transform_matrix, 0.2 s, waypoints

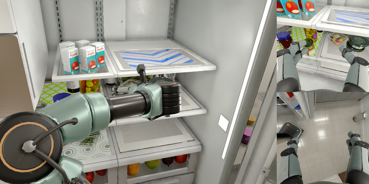R 308 -500 1375, 40 5 -92, 58 -78 21, 126, tips 0 -75 146, 12 74 147, -12 74 147. L 420 506 1367, 54 77 -34, 82 -57 0, 87, tips 0 54 146, 12 -51 146, -12 -50 147. Camera -135 171 1696, 78 42 -46, 49 -87 4
right matrix: 0.709 0.583 0.397 0.308 0.619 -0.784 0.047 -0.500 0.339 0.212 -0.917 1.375; gripper: 0.126; thumb: 0.000 -0.075 0.146; index: 0.012 0.074 0.147; middle: -0.012 0.074 0.147
left matrix: 0.194 0.819 0.539 0.420 0.282 -0.573 0.769 0.506 0.939 0.003 -0.343 1.367; gripper: 0.087; thumb: 0.000 0.054 0.146; index: 0.012 -0.051 0.146; middle: -0.012 -0.050 0.147

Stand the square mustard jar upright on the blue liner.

right matrix: 0.709 0.583 0.397 0.309 0.619 -0.784 0.047 -0.499 0.339 0.213 -0.916 1.375
left matrix: 0.116 0.934 0.339 0.402 0.310 -0.358 0.881 0.528 0.944 0.003 -0.331 1.317; gripper: 0.082; thumb: 0.000 0.052 0.146; index: 0.012 -0.050 0.146; middle: -0.012 -0.051 0.147
